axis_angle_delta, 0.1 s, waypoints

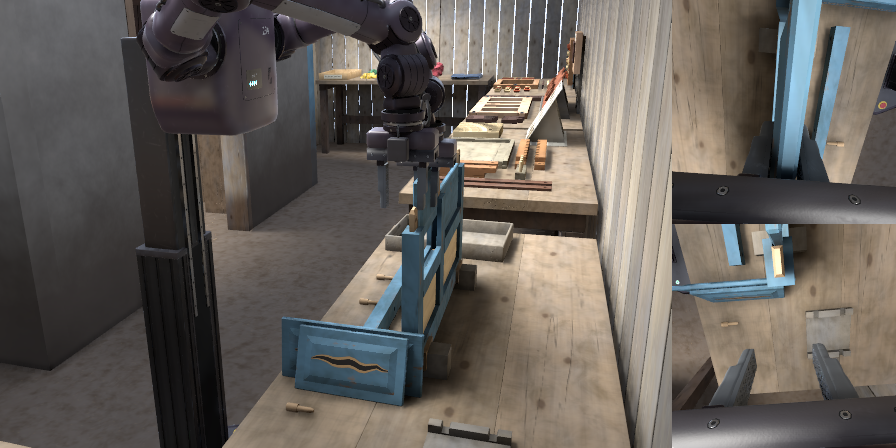R 497 -240 397, 0 1 -100, 100 0 0, 52. L 500 -32 343, 0 2 -100, -100 0 0, 18. Base. Camera 725 -1276 692, -30 90 -30, 95 31 -3

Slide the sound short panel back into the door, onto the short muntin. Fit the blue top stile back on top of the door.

right position: 0.1 0.0 -0.1; rotation: 0.83 0.51 -0.23 0.7
left position: 0.0 0.0 -5.0; rotation: 0.98 0.18 -0.02 1.6; gripper: 0.0
base: 0.0 0.1 0.0
